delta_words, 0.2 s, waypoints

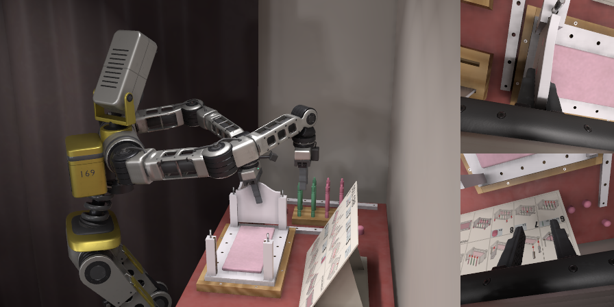R 199 669 1657, 0 100 0, 20 0 98, 38. L 72 804 1860, 23 97 -6, -21 -1 -98, 9. Base. Camera 951, -1 32 95, 100 3 0

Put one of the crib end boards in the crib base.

R right 0 L down 15 tipaway 0 close 9 B500500500
